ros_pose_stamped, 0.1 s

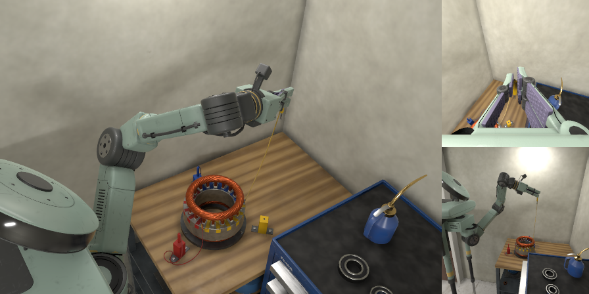R 737 24 1397, 91 25 -34, 28 -96 4, 6. Base. Camera 107 -551 1989, 46 58 -67, 81 -59 5
pose: {position: {x: 0.7367, y: 0.0242, z: 1.3969}, orientation: {x: -0.809, y: -0.125, z: -0.571, w: 0.063}}
gripper: {position: 0.0063}
base: {forward: 0.0000, left: 0.0000, turn_left: 0.000}

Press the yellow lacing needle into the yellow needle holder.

pose: {position: {x: 0.7367, y: 0.0241, z: 1.3969}, orientation: {x: -0.808, y: -0.126, z: -0.572, w: 0.063}}
gripper: {position: 0.0000}
